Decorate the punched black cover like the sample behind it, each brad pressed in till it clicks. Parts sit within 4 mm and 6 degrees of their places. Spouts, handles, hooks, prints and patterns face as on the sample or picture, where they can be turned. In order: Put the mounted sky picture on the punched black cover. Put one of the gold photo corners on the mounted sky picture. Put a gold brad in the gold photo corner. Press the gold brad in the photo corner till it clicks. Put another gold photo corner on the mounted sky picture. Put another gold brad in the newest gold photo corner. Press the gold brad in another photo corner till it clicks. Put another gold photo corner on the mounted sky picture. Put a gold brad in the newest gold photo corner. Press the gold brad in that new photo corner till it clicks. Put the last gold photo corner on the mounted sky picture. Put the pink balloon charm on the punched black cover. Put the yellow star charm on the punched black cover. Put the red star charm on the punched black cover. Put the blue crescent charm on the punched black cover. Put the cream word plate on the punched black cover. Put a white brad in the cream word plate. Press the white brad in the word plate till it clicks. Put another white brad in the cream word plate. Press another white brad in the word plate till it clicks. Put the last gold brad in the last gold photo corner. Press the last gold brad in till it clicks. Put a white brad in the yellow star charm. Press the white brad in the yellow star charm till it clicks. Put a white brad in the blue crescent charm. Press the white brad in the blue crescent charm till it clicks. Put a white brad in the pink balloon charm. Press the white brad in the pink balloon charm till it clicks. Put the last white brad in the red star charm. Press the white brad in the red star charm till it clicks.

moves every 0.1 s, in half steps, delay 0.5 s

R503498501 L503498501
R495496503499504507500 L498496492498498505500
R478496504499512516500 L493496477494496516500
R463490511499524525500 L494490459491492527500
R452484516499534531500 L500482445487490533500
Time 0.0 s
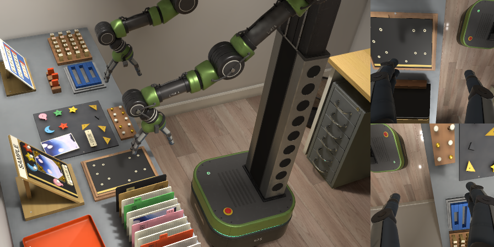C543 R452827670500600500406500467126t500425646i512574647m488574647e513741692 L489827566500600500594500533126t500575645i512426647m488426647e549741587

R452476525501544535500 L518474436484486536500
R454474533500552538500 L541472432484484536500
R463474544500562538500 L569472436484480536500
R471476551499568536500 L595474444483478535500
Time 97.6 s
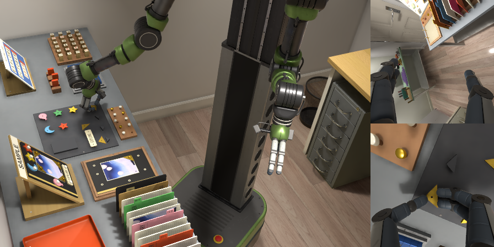C543 R422860653504600506442507419015t500484630i512516631m488516630e479755645 L582775495484565426514576564126t500575645i512426647m488426647e605759603

R504472498
R510456489498506501500
R519450471498514501500
R539460437500526500500
R556476404500538500500
R569488381498548501500
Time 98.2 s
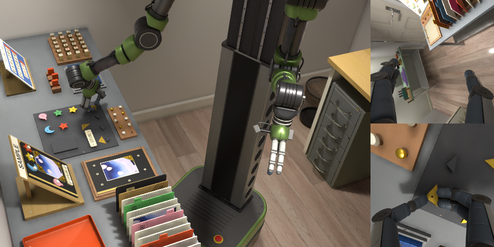C543 R422859653504600506442507419014t500484629i512516631m488516631e480755645 L582775495484565426514576564126t500575645i512426647m488426647e605759603

R575494369497554504500
R576496362495558504500
R575498360495562503500
R579498363496566500500
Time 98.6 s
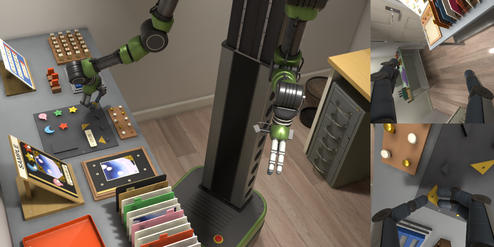C543 R424852649504600505436506423014t500484629i512516631m488516631e486758645 L582775495484565426514576563126t500575645i512426647m488426647e605759603

R583500367497568495500
R585500367499568494500
R584500365499568494500
R583500363497566495500
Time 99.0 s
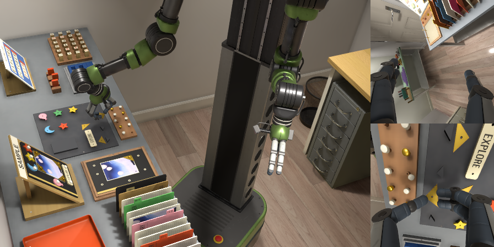C543 R435851629503600504418504444014t500484629i512516631m488516631e493759642 L582775495484565426514576564126t500575645i512426647m488426647e605759603

R581500364496564497500
R581500362496560497500
R580500365497556499500
R575504374497548499500
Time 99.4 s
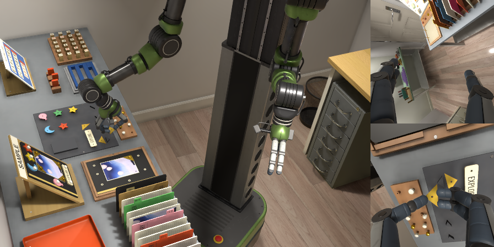C543 R448851606504600502403504477014t500484629i512516631m488516631e496760640 L582775495484565426514576564126t500575645i512426647m488426647e605759603

R567512389497540499500
R552518413497526499500
R535522439
R519518466497506499500
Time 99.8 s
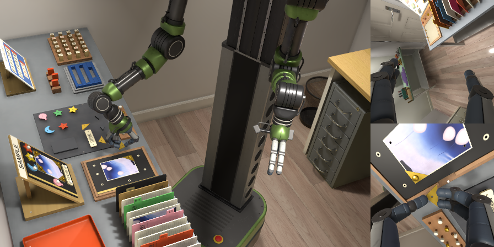C543 R460851584505600500401505512014t500484629i512516631m488516631e499760637 L582775495484565426514576564126t500575645i512426647m488426647e605759603

hold
hold
hold
hold
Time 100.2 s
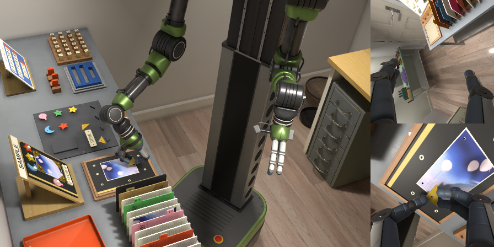C543 R471853565505600498406505534014t500484629i512516631m488516631e500759633 L582775495484565426514576564126t500575645i512426647m488426647e605759603

hold
hold
hold
hold
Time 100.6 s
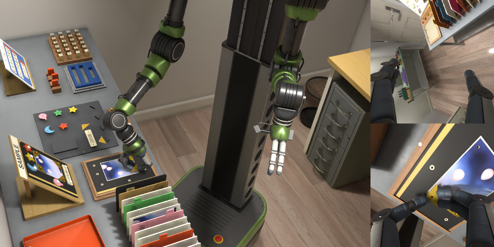C543 R474855561506600497407506536014t500484629i512516631m488516631e499758630 L582775495484565426514576564126t500575645i512426647m488426647e605759603

hold
hold
R499506503
R499512503
R501516502
R501514502
R501510502
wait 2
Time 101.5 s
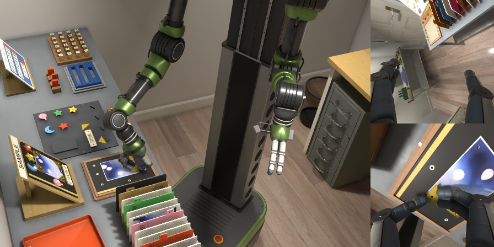C543 R474855561506600497407506536014t500484629i512516631m488516631e499758630 L582775495484565426514576564126t500575645i512426647m488426647e605759603

hold
hold
hold
hold
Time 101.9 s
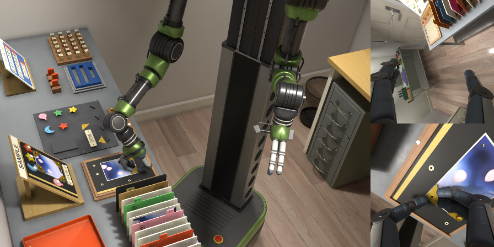C543 R474858561506600497407506536014t500484629i512516631m488516631e498758628 L582775495484565426514576564126t500575645i512426647m488426647e605759603

Rt500502499i500499499m500498499
Rt500501500i500499500m500499500
Rt500498500i500502500m500502500
Rt500497500i500503500m500503500
hold
Rt500498500m500502500
hold
Rt500499500
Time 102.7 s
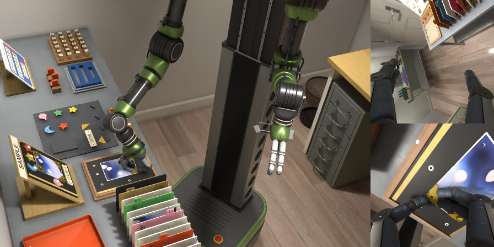C543 R474858561506600497407506536014t500484629i512516631m488516631e497758628 L582775495484565426514576564126t500575645i512426647m488426647e605759603

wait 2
R501486502t500501500i500499500m500499500
R502474504t500507497i500495498m500495498
R498462514502502499500t500503500i500497500m500497500
R492460530504504498500t500506497i500495498m500495498
R481468562508506498500t500513492i500489495m500489495
R471480593512508497500t500502499i500498499m500498499
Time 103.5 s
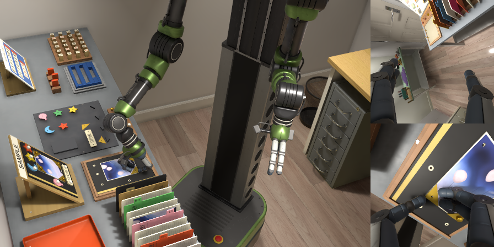C543 R474858561506600497407506536021t500480629i512519631m488519631e497758628 L582775495484565426514576564126t500575645i512426647m488426647e605759603

R465492618515510495500t500506497i500495498m500495498
R461498632520512495500t500493506i500505504m500505504
R458500635522514494500i500504503m500504503
R457500638522514494500
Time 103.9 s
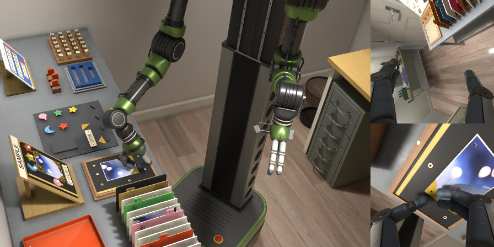C543 R473853563506600498407506537013t500485628i512515630m488515630e500759632 L582775495484565426514576564126t500575645i512426647m488426647e605759603

R458500640522516494500
R458500640521514492500
R459500637521514492500
R462502629519512493500
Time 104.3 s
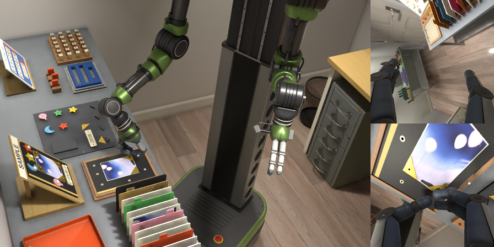C543 R468851579508600505410506542001t500491625i512510628m488510628e503761640 L582775495483565426514576564126t500575645i512426647m488426647e605759603

R468514606515508495500
R476524580512506497500
R486532549
R494532525
